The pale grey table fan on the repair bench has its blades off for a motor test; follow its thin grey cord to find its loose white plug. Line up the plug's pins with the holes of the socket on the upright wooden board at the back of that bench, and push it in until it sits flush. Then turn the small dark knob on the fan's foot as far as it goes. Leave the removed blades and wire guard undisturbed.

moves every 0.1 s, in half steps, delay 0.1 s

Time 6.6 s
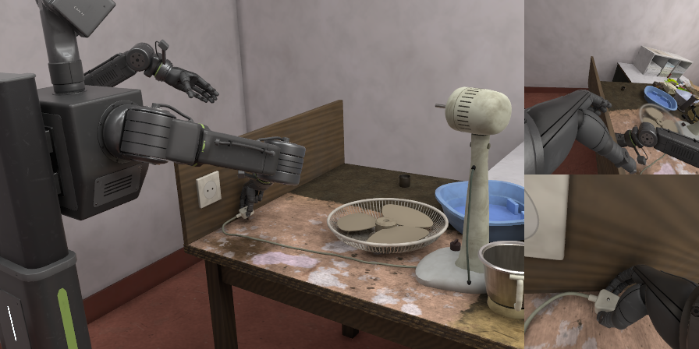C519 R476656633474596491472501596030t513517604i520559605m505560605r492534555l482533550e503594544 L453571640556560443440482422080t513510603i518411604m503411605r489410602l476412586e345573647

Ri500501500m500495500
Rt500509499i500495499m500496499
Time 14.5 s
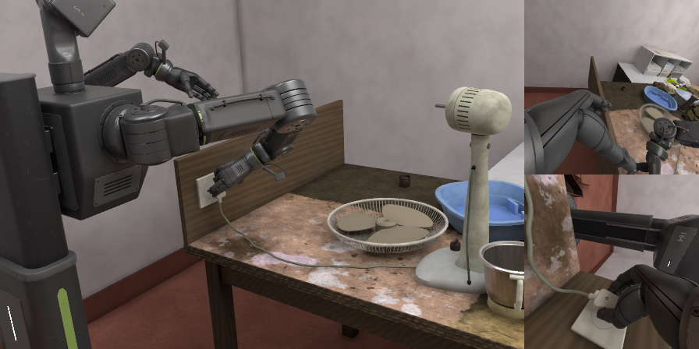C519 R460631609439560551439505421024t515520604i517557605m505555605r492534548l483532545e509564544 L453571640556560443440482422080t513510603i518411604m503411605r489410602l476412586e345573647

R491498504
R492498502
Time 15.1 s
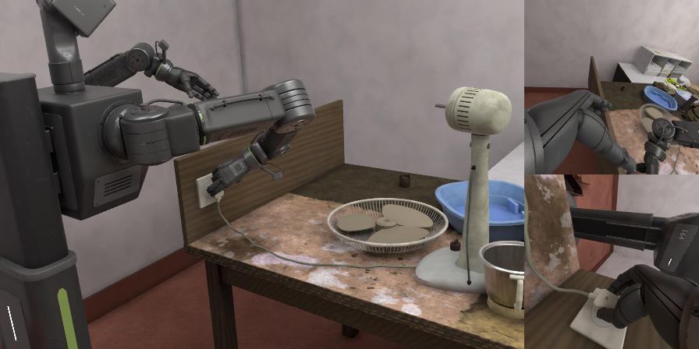C519 R459631610439560551439505421024t515520604i517557605m505555605r492534548l483532545e508564545 L453571640556560443440482422080t513510603i518411604m503411605r489410602l476412586e345573647

hold
R498498499
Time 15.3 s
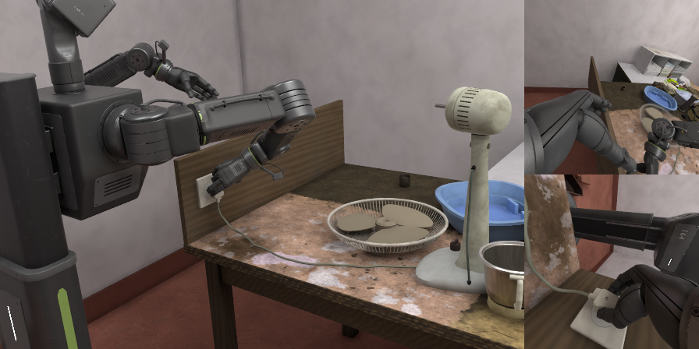C519 R459631610438560551439505421024t515520604i517557605m505555605r492534548l483532545e508564545 L453571640556560443440482422080t513510603i518411604m503411605r489410602l476412586e345573647

R497498501
R492498505
R488498507
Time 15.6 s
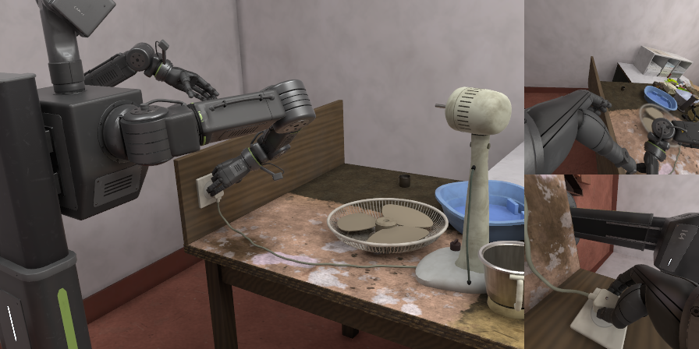C519 R459631610438560551439505421024t515520604i517557605m505555605r492534548l483532545e508564545 L453571640556560443440482422080t513510603i518411604m503411605r489410602l476412586e345573647

R485500509
R482500513
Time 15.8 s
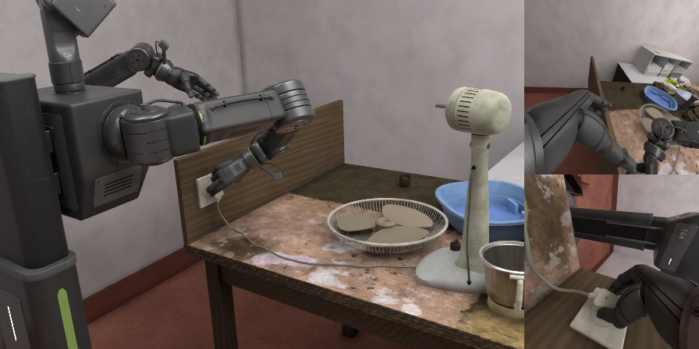C519 R459631611438560551439505421024t515520604i517557605m505555605r492534548l483532545e508564545 L453571639556560443440482422080t513510603i518411604m503411605r489410602l476412586e345573647

R480500513
R480500513
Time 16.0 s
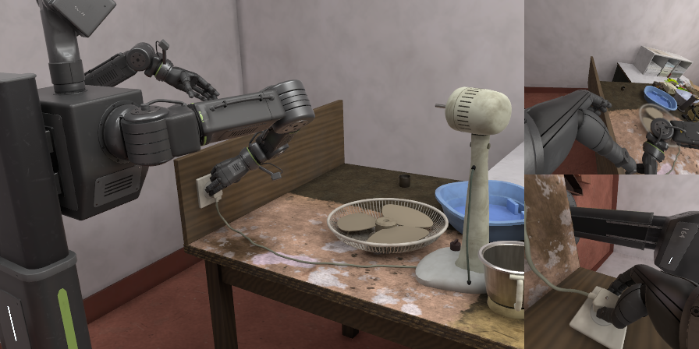C519 R458631611438560551439505421024t516520604i517557605m505555605r492534548l483532545e508564546 L453571639556560443440482422080t513510603i518411604m503411605r489410602l476412586e345573647

R480500513
R478500517
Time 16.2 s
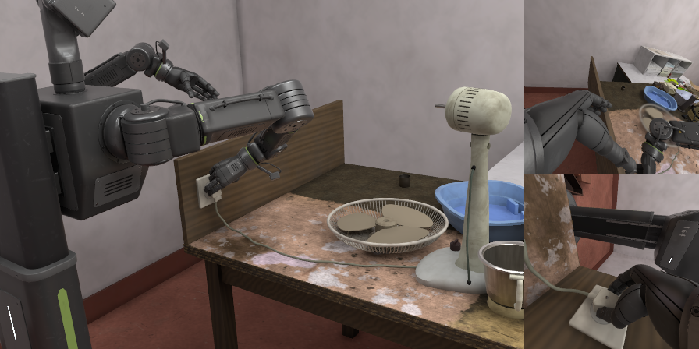C519 R457631612438560551439505421024t516520604i517557605m505555605r492534548l483532545e507564547 L453571639556560444440482422080t513510603i518411604m503411605r489410602l476412586e345573647

R477500518 L494500501
R474500519
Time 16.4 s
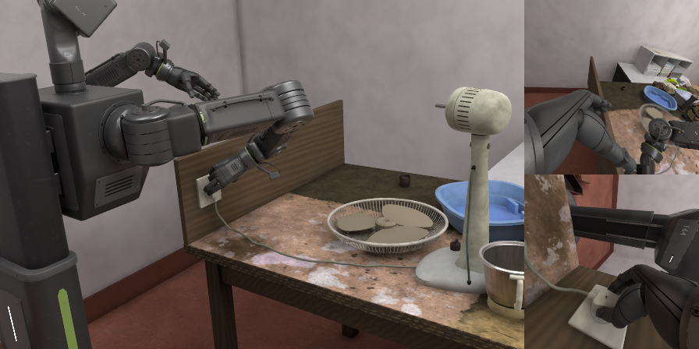C519 R457631612439560551439505421024t517520604i517558605m505555605r492534548l483532545e507564547 L454571639556561444440482422080t513510603i518411604m503411605r489410602l476412586e345573647

R473500521
R473500521l500500501 L492500505
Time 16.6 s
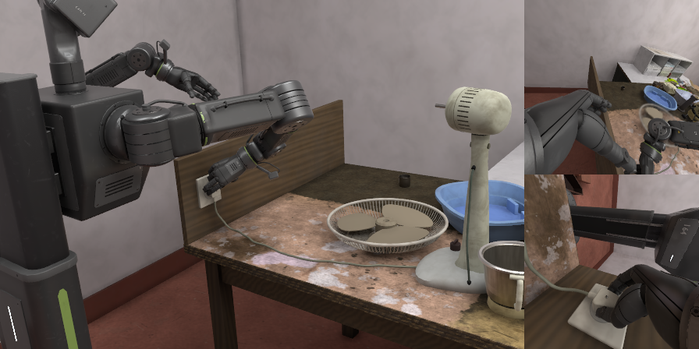C519 R456631613439560551439505421024t517520604i517557605m505555604r492534548l483532545e507564548 L454571639556561444440483422080t513510603i518411604m503411605r489410602l476412586e345573647

hold
R475502517
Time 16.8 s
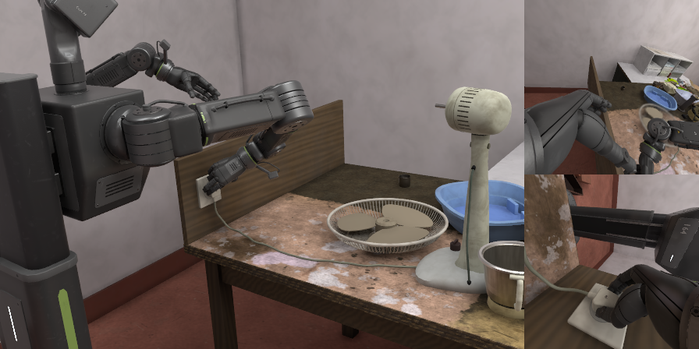C519 R456630613438560551439505421024t517520604i517557605m506555604r492534548l483532545e506564548 L454571639556561444440482422080t513510603i518411604m503411605r489410602l476412586e345573647

R493498503500500500500
hold
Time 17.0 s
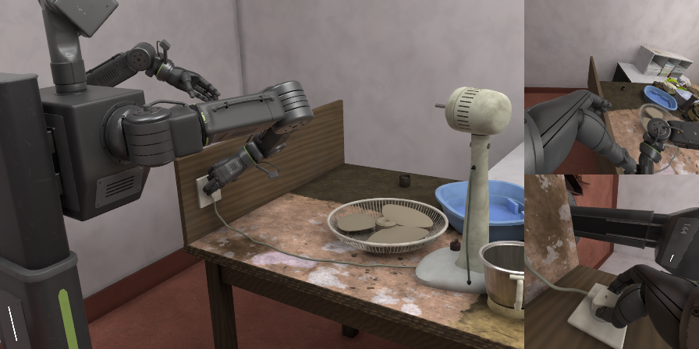C519 R456630613438560551440505420024t517520604i518557605m506555604r492534548l482532546e506564548 L454571639556561444440483422080t513510603i518411604m503411605r489410602l476412586e345573647

hold
L499498497
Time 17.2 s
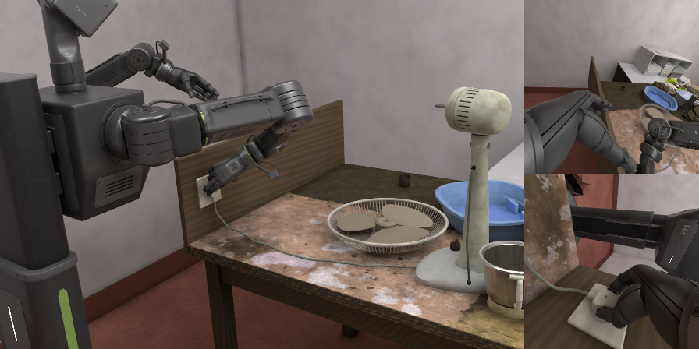C519 R456630613438560550440505420024t517520604i517557605m506555604r492534548l482532546e507564548 L453571640556560444440482422080t513510603i518411604m503411605r489410602l476412586e344573647

R491498503500502500500
R491500503 L498498499
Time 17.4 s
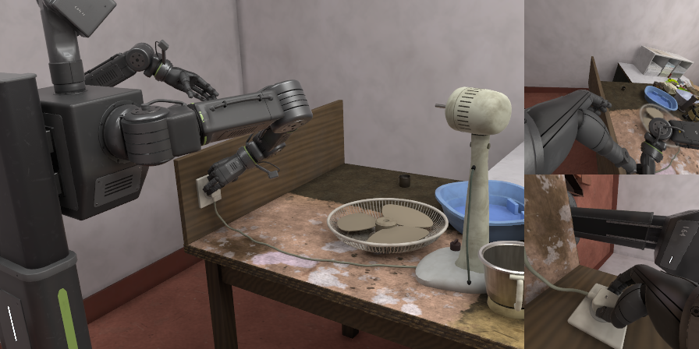C519 R456630613438560550440505420024t517520604i517557605m506555604r492534548l482532546e507564548 L453571640556560444440482422080t513510603i518411604m503411605r489410602l476412586e345573647

R494500501 L496500500
hold
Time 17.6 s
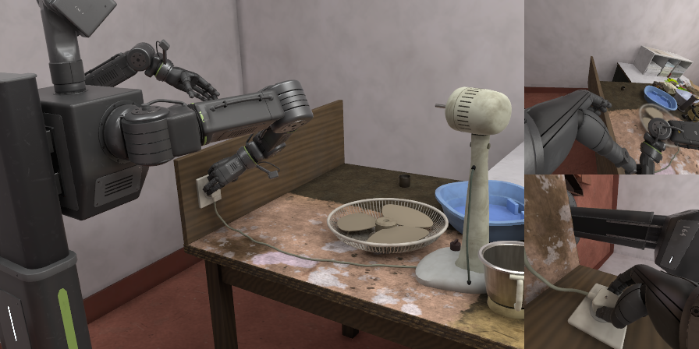C519 R456630613438560550440505420024t517520604i517557605m505555604r492534548l482532546e507564548 L454571639556560443440482422080t513510603i518411604m503411605r489410602l476412586e345573648

R496500500
R498500499
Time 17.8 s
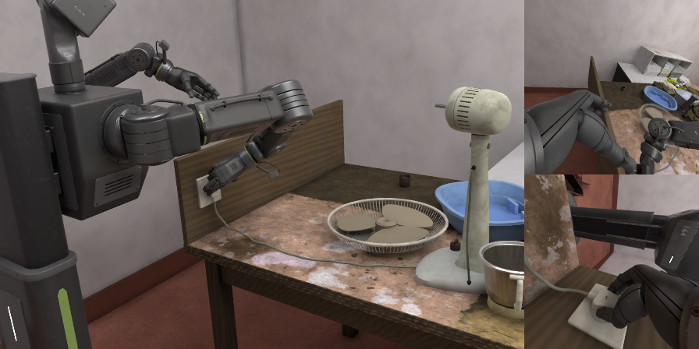C519 R456631613438560550440505420024t516520604i517557605m505555604r492534548l482532546e507564547 L453571639556560443440482422080t513510603i518411604m503411605r489410602l476412586e345573648

hold
R499500497
hold
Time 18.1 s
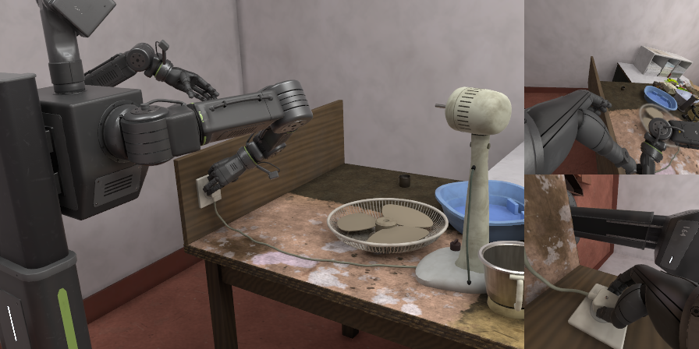C519 R457631613438560551440505420024t516520604i517557605m505555605r492534548l482532546e507564547 L453571640556560443440482422080t513510603i518411604m503411605r489410602l476412586e345573647

R502500497
hold
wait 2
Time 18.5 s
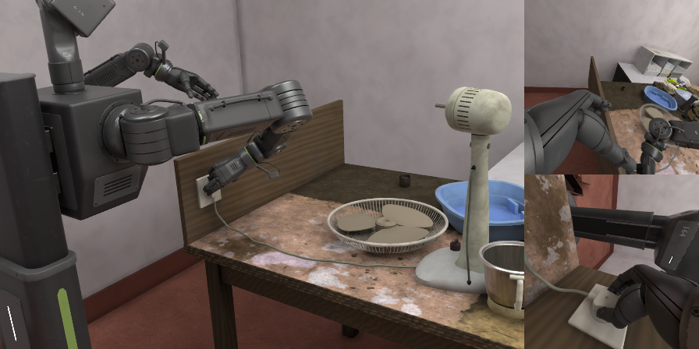C519 R457631612438560551439505421024t516520604i517557605m505555605r492534548l482532546e507564547 L453571640556560443440482422080t513510603i518411604m503411605r489410602l476412586e345573647

Rt501535484i500480493m500483492
Rt500513497i500493498m500494498
Rt500499500i500501500m500501500
Rt500499500
Rt500499500i500501500m500502500
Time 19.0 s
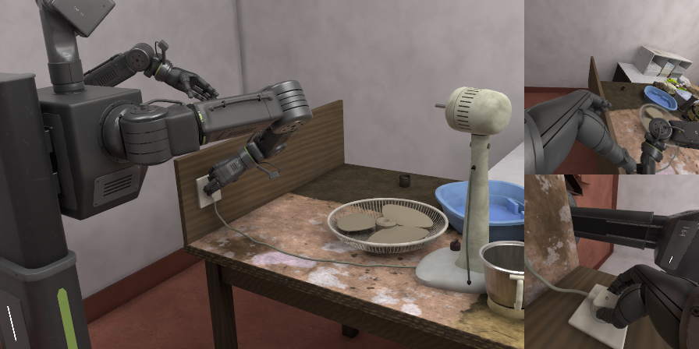C519 R457631612438560551439505421026t516519605i517559605m505556605r492534548l482532546e507564547 L453571640556560443440482422080t513510603i518411604m503411605r489410602l476412586e345573647

Rt500499500i500502500m500502500
Rt500494500i500505500m500505500r500500501l500500501 L499498497
